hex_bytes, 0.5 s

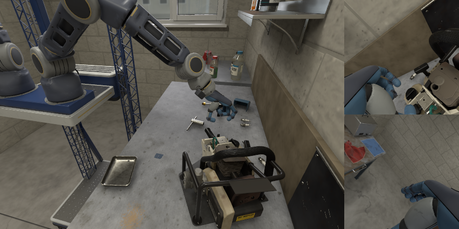R -576 12 389, 0 100 0, -25 0 -97, 81, tips 13 -10 103, 18 89 104, 3 90 105, -11 90 102. L 161 342 517, 2 99 -17, -99 0 -13, 25, tips 13 -13 90, 13 -66 92, 5 -36 62, -8 -34 56. Camera 566, -1 51 86, 100 2 0

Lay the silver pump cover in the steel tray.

7FF8018008008008000008008008008008008008008008008008008007E77BF8E47F7808802AF9800800800800800800800800800800800800
